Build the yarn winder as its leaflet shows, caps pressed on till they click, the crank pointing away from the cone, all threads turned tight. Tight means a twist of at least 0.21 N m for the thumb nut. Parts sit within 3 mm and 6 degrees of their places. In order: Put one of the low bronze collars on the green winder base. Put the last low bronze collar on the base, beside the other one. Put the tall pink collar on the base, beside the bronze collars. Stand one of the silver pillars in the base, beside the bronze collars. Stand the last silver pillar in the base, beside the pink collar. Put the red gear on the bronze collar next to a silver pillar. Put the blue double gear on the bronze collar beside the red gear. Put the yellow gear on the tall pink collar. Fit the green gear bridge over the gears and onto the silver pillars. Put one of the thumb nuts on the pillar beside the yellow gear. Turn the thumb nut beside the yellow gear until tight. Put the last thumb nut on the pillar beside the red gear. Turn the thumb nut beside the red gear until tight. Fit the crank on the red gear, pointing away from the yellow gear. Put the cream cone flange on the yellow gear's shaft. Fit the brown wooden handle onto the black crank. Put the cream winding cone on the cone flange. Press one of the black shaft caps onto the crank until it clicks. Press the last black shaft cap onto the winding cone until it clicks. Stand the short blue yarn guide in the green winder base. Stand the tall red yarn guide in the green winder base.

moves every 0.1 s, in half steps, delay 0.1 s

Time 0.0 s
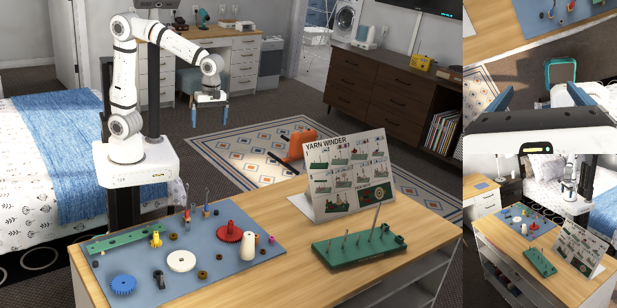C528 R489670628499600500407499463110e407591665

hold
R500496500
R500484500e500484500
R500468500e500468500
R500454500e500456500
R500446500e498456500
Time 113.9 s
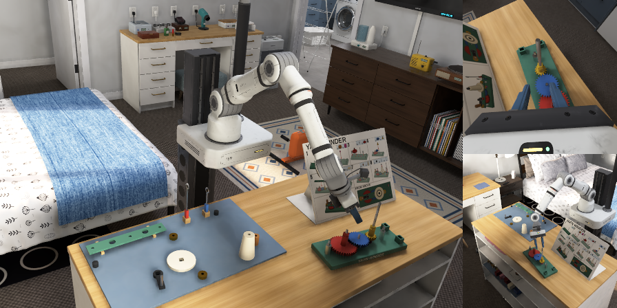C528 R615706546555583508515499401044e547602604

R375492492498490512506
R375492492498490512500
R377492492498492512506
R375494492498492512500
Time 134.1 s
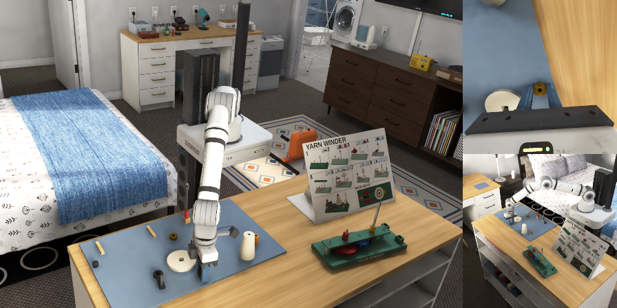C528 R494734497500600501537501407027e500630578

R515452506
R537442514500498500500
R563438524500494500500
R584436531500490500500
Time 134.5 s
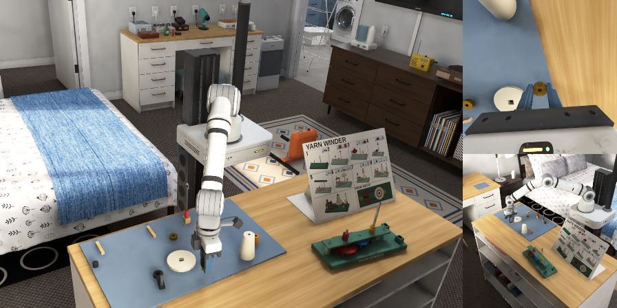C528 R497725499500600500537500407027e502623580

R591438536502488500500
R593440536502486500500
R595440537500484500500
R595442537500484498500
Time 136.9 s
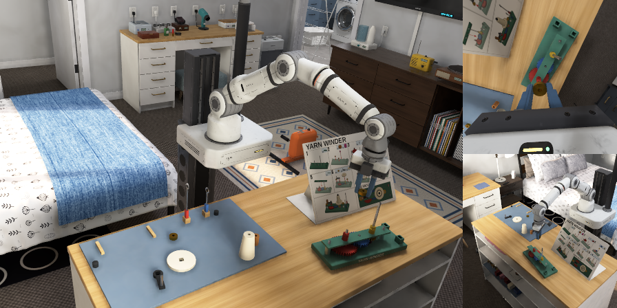C528 R619682544499600500585501447027e560603612

R606512542500486500500
R595524537500490500500
R578540530500494500500
R550566520
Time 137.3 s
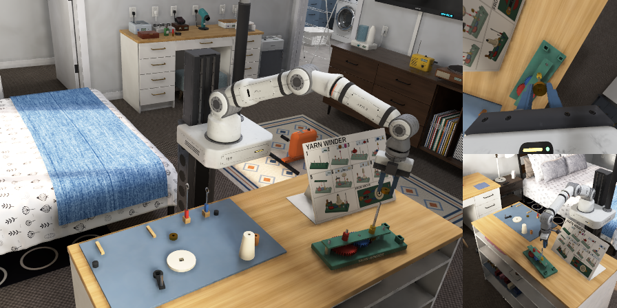C528 R640685552499600500589501455027e572615614

R526588510500498498500
R509600505
R500596502
R500576500
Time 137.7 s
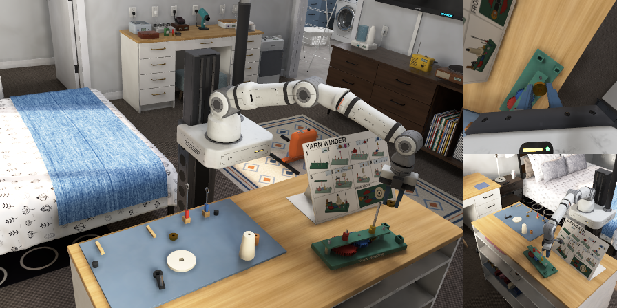C528 R647701555500600500590500456027e578625614

R500554500500500500500
R500530498
R498518500
R498508500
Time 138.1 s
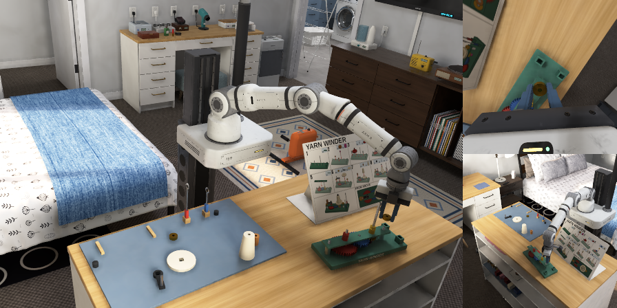C528 R647713555500600500590500456027e579630613

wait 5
R500498500
hold
hold
hold
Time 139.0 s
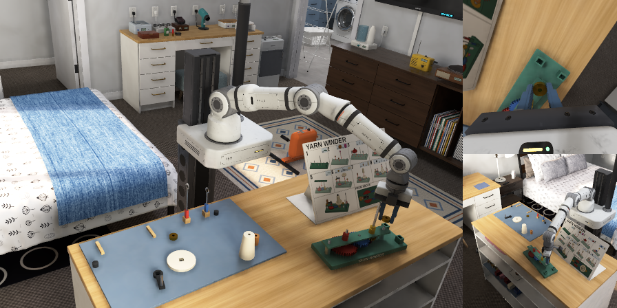C528 R647714555500600500590500456027e579630613

R497502494
R494506487
R493510483
R496510486
R499510494
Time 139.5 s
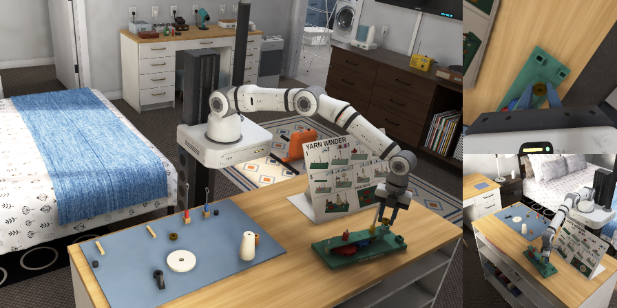C528 R646716553500600500590500456027e579632611

R500510498
R500510498
R500512500
R500512500
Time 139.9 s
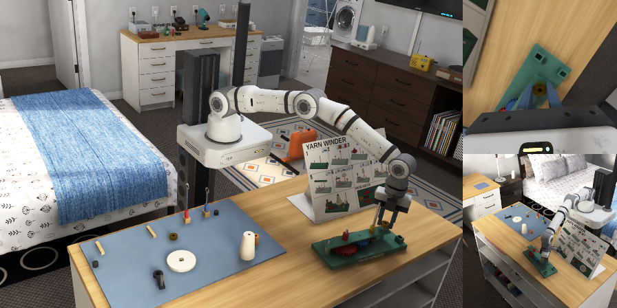C528 R646718552500600500590500456027e579634611

R498510502
R498506500
hold
hold
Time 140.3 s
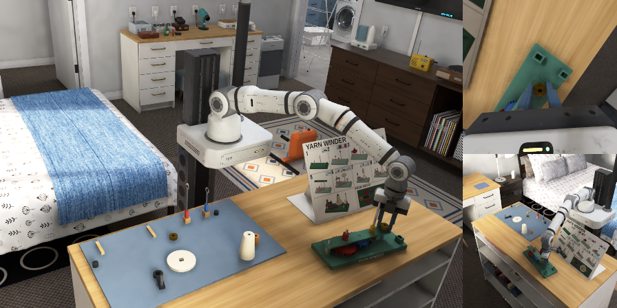C528 R646720552500600500590500456026e579635610

R500502500500528500500
R500502500500558500500
R500502500500574500500
R500502500500572500510
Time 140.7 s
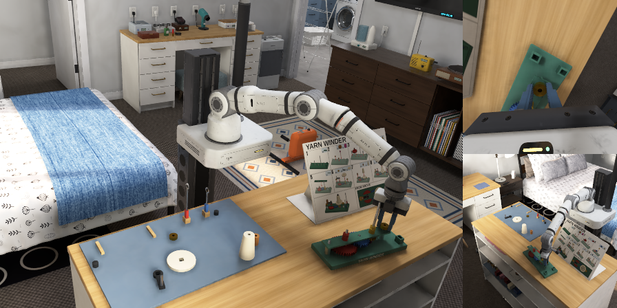C528 R646720552500600500581500441026e579635610

R498502500500548500500
hold
hold
hold
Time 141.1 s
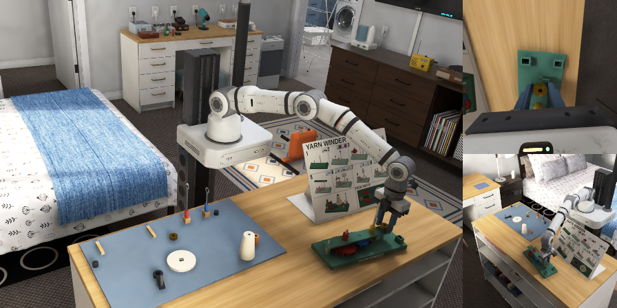C528 R646720552500600500556500417036e579635610

hold
R500498500
R500484500
R500472500498500500500
R496474501488500502500
R492488501477500506500
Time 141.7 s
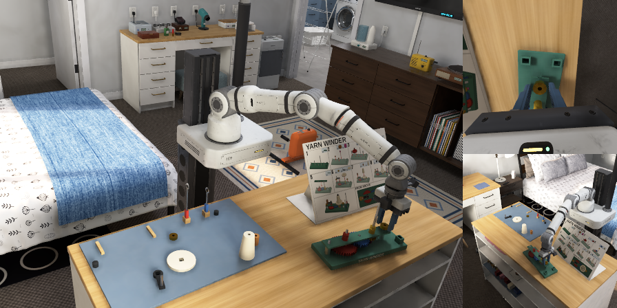C528 R646717552500600500556500417036e579634611

R490496504471500507500
R490500504470500505500
R492506501480500503500
R494512501
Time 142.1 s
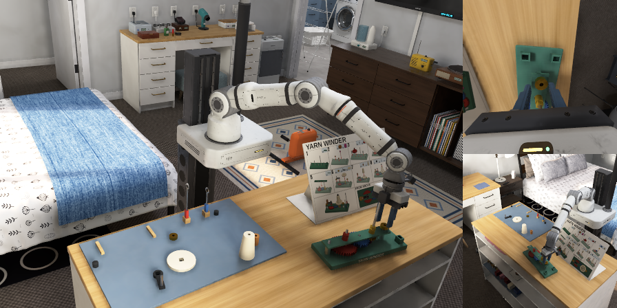C528 R644716552496598482556487418036e579624616

R485512496
R473508496
R467506507
R473506523
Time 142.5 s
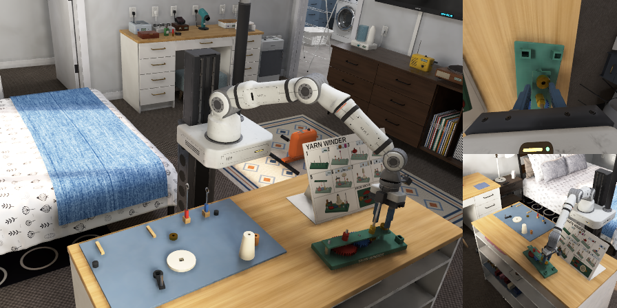C528 R642717552496597478557484419037e578621617

R495506531
R515506530
R529506514
R530506495
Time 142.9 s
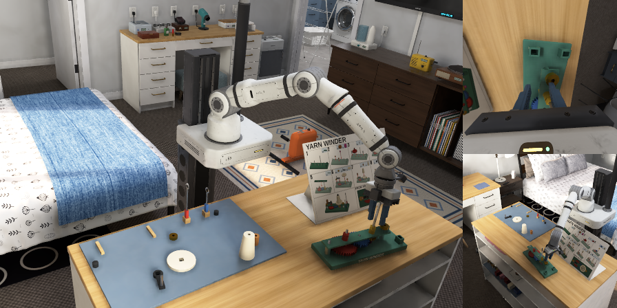C528 R640717557496597478556484419036e578617619

R521506478
R505506469
R483506472
R469506485
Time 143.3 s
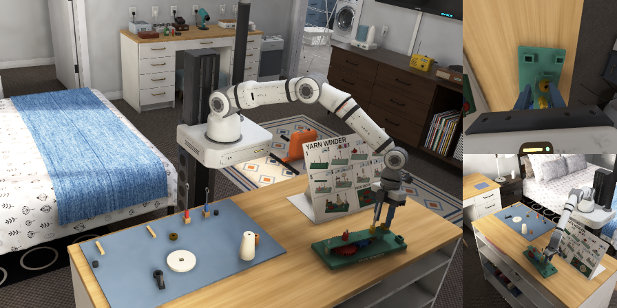C528 R644717554495597478556485419036e580623618

R466506505
R475506522
R495506531
R515506530
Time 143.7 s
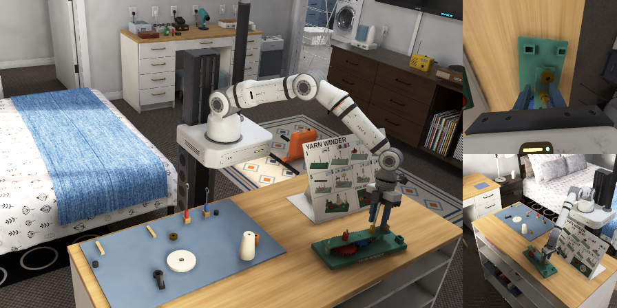C528 R639718554496597478556484419037e577618618

R529506514
R532506495
R521506478
R505506469
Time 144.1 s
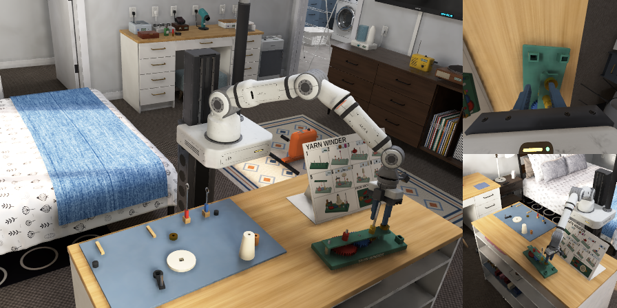C528 R643718557495597478556484419036e579620619

R483506472
R469506485
R466506505
R475506522
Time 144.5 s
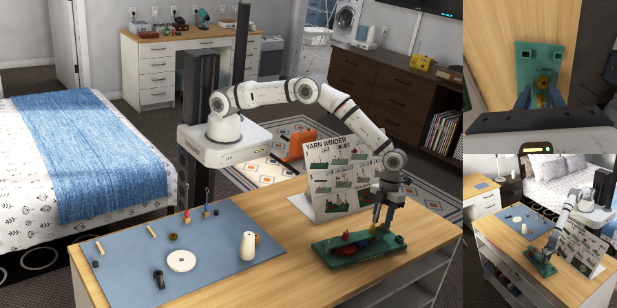C528 R642718552496598478557484419037e578621617

R497506529
R515506528
R529506514
R532506497
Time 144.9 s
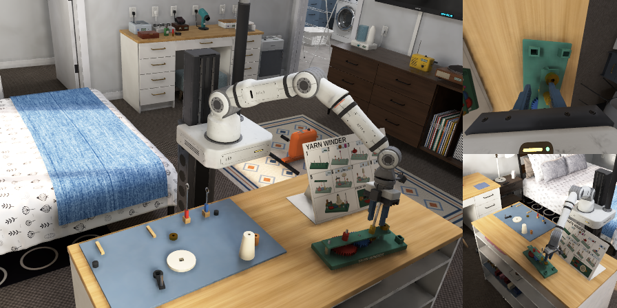C528 R640718556496597478556484419036e578618619

R521506478
R505506469
R483506472
R471506482
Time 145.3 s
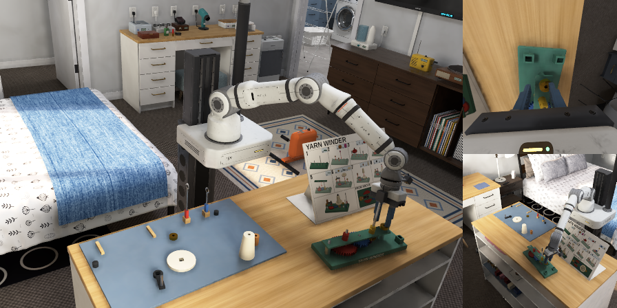C528 R644718554495597478556485419036e580623618

R474506492
hold
hold
hold
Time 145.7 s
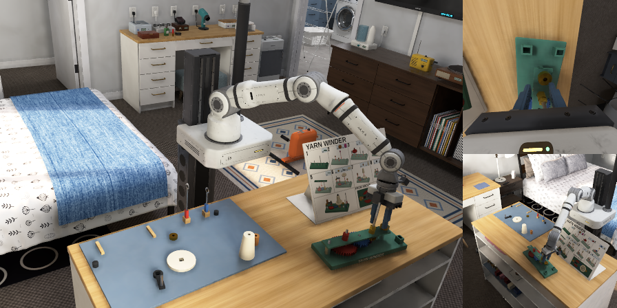C528 R640718552496598478557484419036e578621617

R490504512
R486504525
R497504533
R515504530
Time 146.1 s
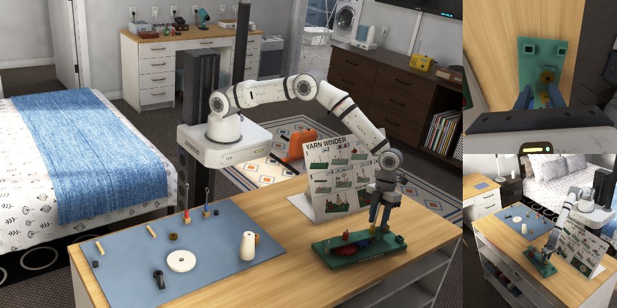C528 R639718554496597478556484419037e577618618

R529506514
R532506495
R521506478
R505506467
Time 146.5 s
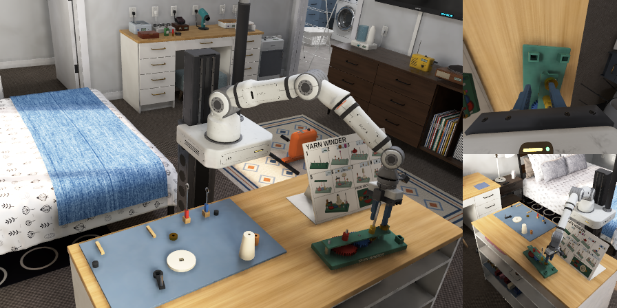C528 R643718557495597478556484419036e579620619

R483506472
R469506485
R466504505
R475504522
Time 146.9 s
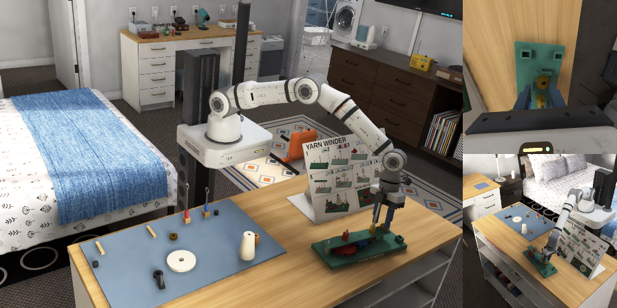C528 R642718552496598478557484419037e578622617

R495504529
R515504528
R529504514
R532504495
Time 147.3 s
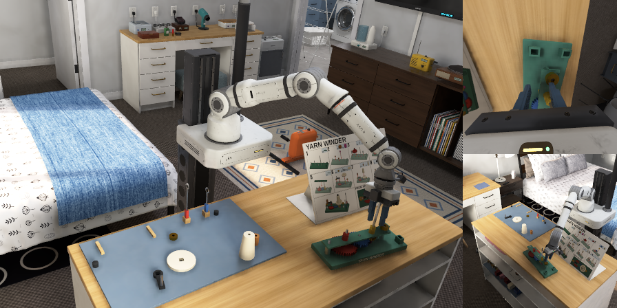C528 R640718556496597478556484419036e578618619

R521504478
R505506469
R483506472
R469504485
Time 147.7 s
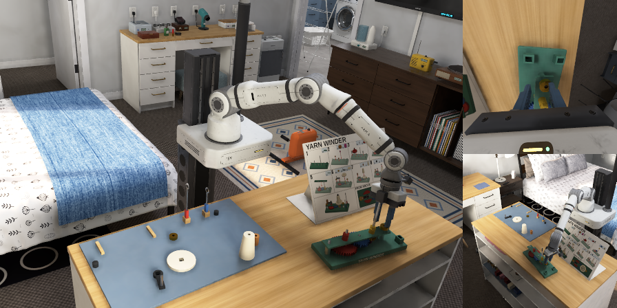C528 R644718554495598478556485419036e580623618

R466504505
R475504522
R497504531
R515504528
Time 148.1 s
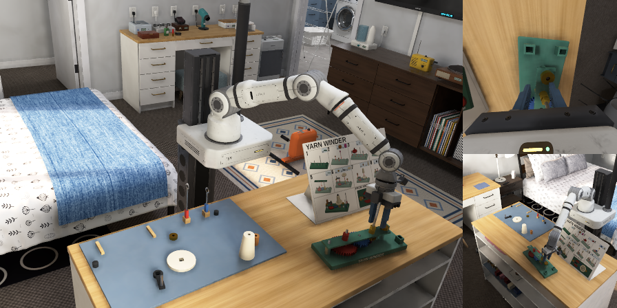C528 R639718554496598478556484419037e577619618

R529504514
R532504495
R521504478
R505504469
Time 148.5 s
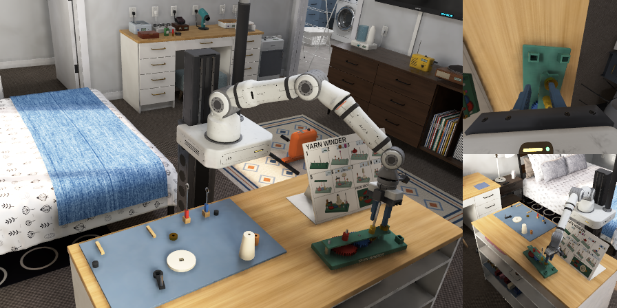C528 R643718556495597478556485419036e579621619

R483504472
R469504485
R468504505
R477504522
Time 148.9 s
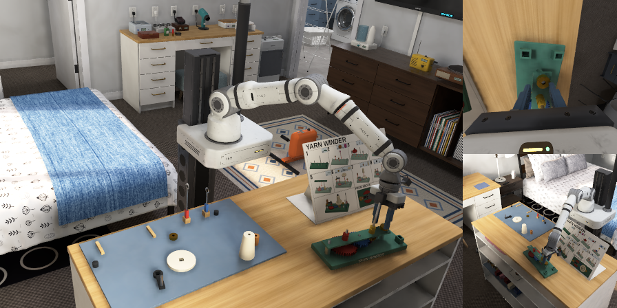C528 R642718552496598478557485419037e578622617

R497504529
R515504530
R529504514
R532504495
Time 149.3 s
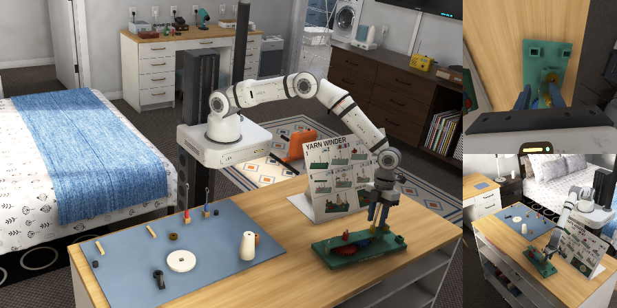C528 R640718556496597478556484419036e578618619

R521504476
R505504469
R483504472
R469504485
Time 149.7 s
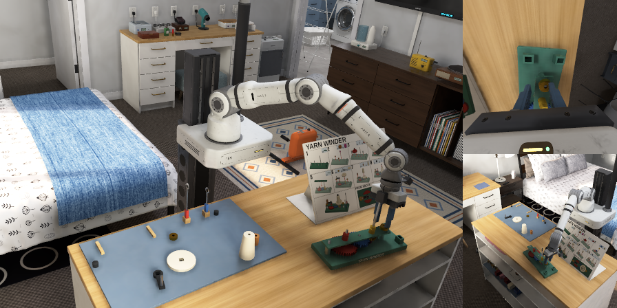C528 R644718554495598478556485419036e580623618

R468504505
R475502522
R497502531
R515502530
